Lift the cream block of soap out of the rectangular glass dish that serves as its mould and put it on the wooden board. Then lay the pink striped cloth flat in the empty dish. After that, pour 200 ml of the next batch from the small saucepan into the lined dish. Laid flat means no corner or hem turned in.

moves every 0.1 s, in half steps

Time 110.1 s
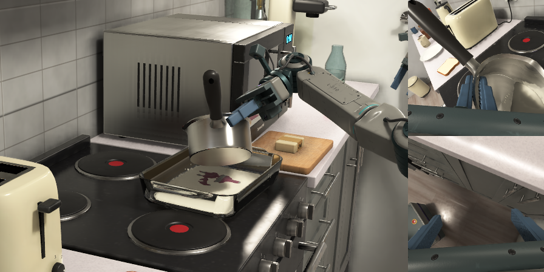C517 R662620781457590492486503599110e735607719 L512593573431538438454543578009e598589532

L510504491537494509500
L509504496537494509500
L509504504537492509500
L508502508537492509500
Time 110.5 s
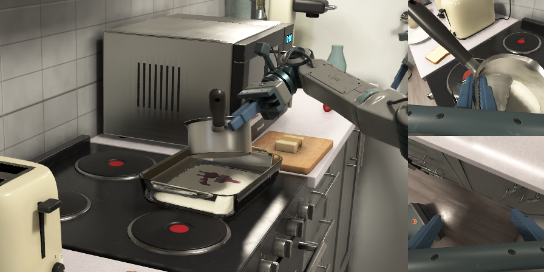C517 R662620781457590492486503599110e735607719 L513595573431547445450524583009e596579525

L507502513537490509500
L505502513538490511500
L504502515538490511500
L499502519536492509500
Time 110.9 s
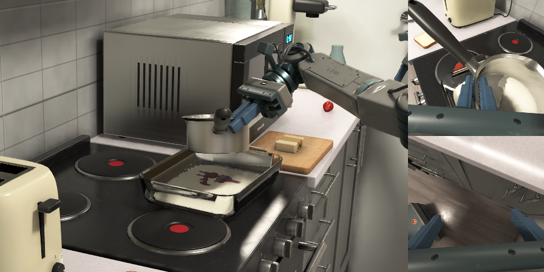C517 R662620781457590492486502599110e735607719 L513596575431554451445506583009e594574522

L473502532531496508500
L444502546524502506500
L418504557518506504500
L403504565511510503500
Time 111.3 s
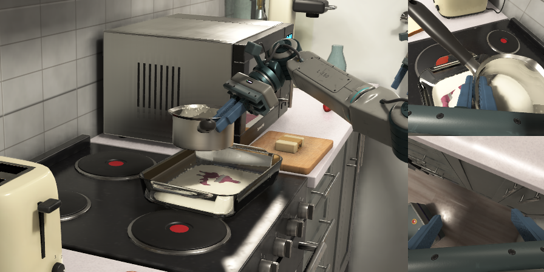C517 R663620781457590492486502599110e735607719 L504598582430559460445491583009e594580529

L398502568505512503500
L398500568503514503500
L398498568503514503500
L399498566503514503500
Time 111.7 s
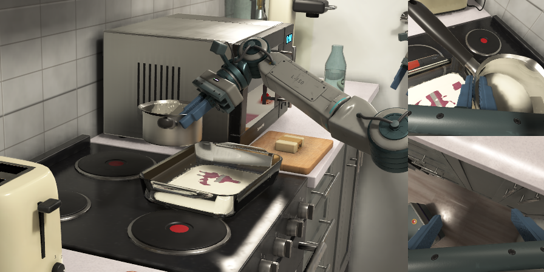C517 R662620781457590492486502599110e735607719 L486599592427560466450489586009e591591549

L397498566503514503500
L397500566501514502500
L398500568502514501500
L400502568502514501500
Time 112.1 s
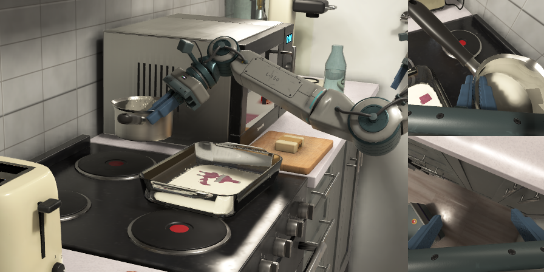C517 R662620781457590492486502599110e735607719 L469600603425560472456488589009e586591570

L409514561503514503500
L423530551503512503500
L448552537
L471568522501506502500
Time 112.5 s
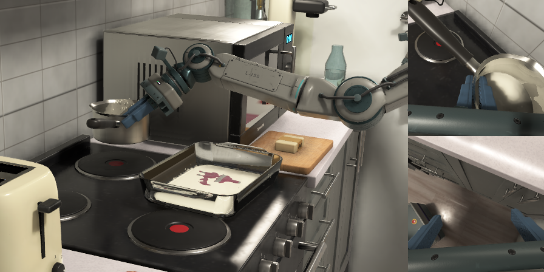C517 R662620781457590492486502599110e735607719 L456607611423560476461486591009e582583586

L490576511
L501574504
L504558501
L506542500
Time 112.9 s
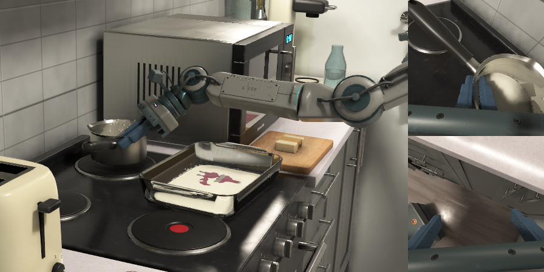C517 R662620781457590492486502599110e735607718 L455619612423559477462487592009e582583591

L506526500
L506518500
hold
hold
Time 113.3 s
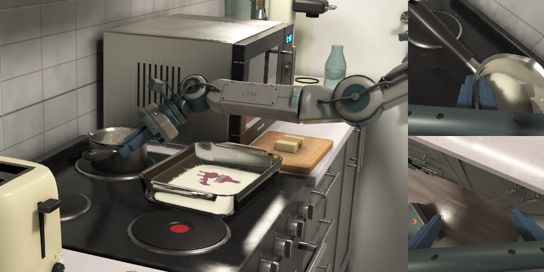C517 R662620781457590492486503599110e735607719 L455623612423560477463487592009e582583592

hold
hold
hold
L506492498502500501500
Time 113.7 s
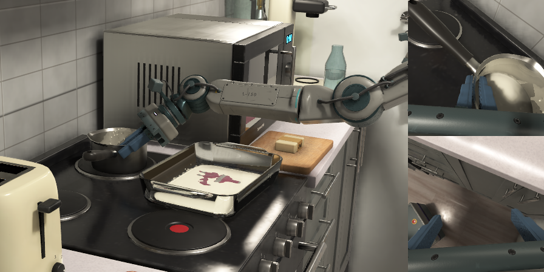C517 R662620781457590492486502599110e735607719 L455623612423560477463487592009e582583592

hold
hold
hold
L506492498
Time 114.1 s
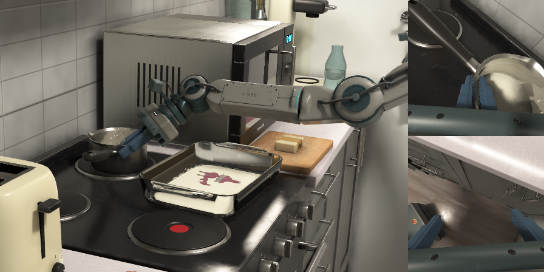C517 R662620781457590492486502599110e735607719 L455623612423560478463486592009e582584592

hold
hold
hold
hold
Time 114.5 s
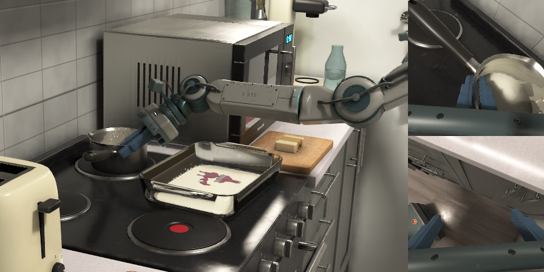C517 R662620781457590492486503599110e735607719 L455623612423560478463486592009e582584591

hold
hold
hold
hold
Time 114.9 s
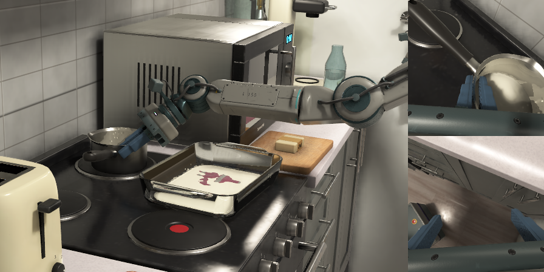C517 R662620781457590492486503599110e735607719 L455623612423560478463486592009e582584591

hold
hold
hold
hold
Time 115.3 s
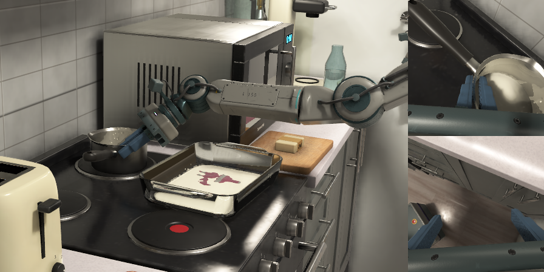C517 R662620781457590492486503599110e735607719 L455623612423560478463486592009e582584591

hold
hold
hold
hold
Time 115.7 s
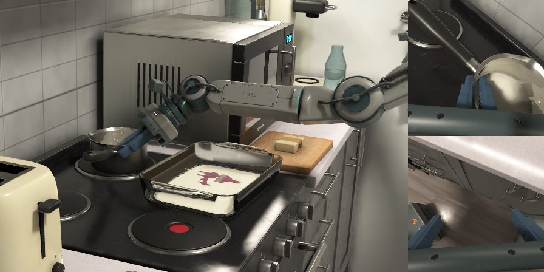C517 R662620781457590492486503599110e735607719 L455623612423560478463486592009e582584591

hold
hold
hold
hold
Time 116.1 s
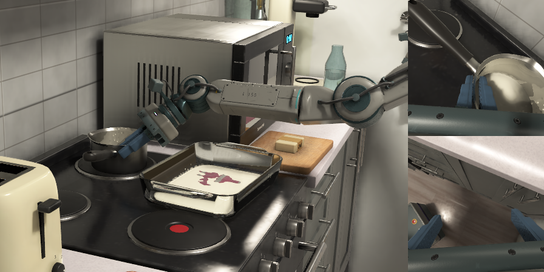C517 R662620781457590492486503599110e735607719 L455623612423560478463486592009e582584591

hold
hold
hold
hold
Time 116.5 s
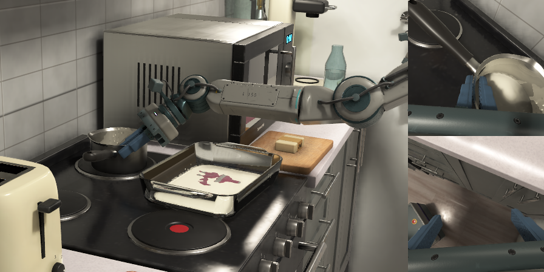C517 R662620781457590492486503599110e735607719 L455623612423560478463486592009e582584591

hold
hold
L504492499501500502531
L504492499500500500500
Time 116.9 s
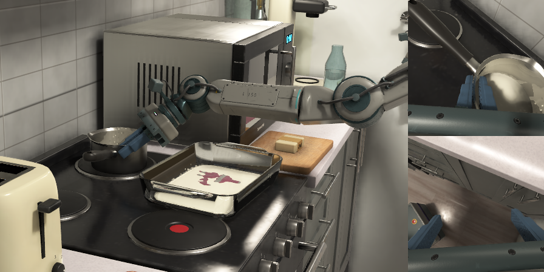C517 R662620781457590492486503599110e735607719 L455623612423560478463486592009e582584591

hold
hold
hold
hold
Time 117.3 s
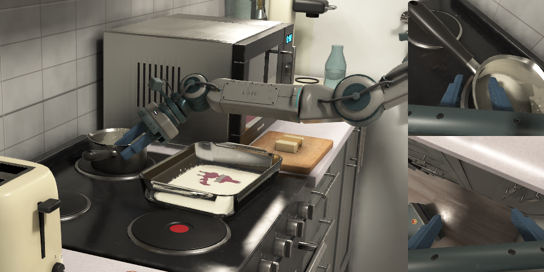C517 R663620781457590492486502599110e735607719 L455623612423560478463486592040e582583592

hold
L504498499
hold
hold
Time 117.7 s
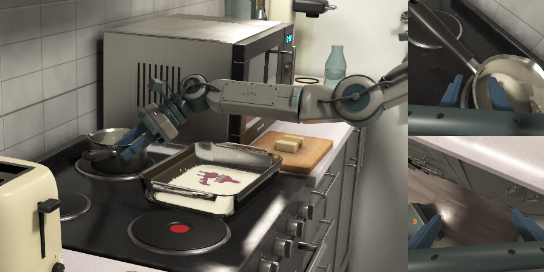C517 R662620781457590492486503599110e735607718 L455623612423560478463486592040e582583592

hold
hold
hold
L504486499
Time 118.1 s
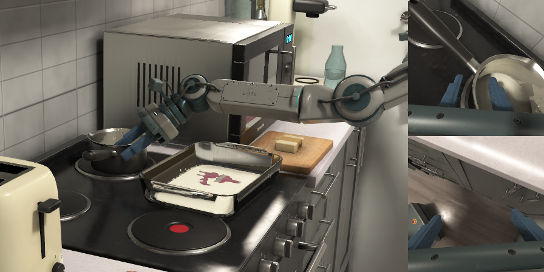C517 R663620781457590492486502599110e735607719 L455623612423560478463486592040e582583592

L504470499
L504452499
L506436498
L508426498
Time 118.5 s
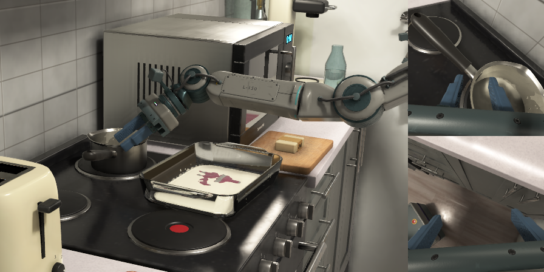C517 R662620781457590492486503599110e735607719 L455616612423560478463486592040e582583590

L512422499498502501521
L526422495496506499500
L548424494493512498540
L573422493491518496540
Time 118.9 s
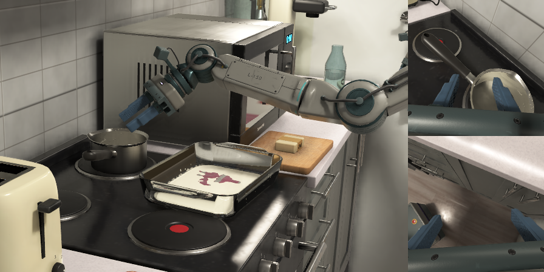C517 R662620781457590492486503599110e735607719 L459604611423560479466489593063e582585585

L591422493488522495540
L597422493486524493529
L595428494486524493517
L581440495488520495500
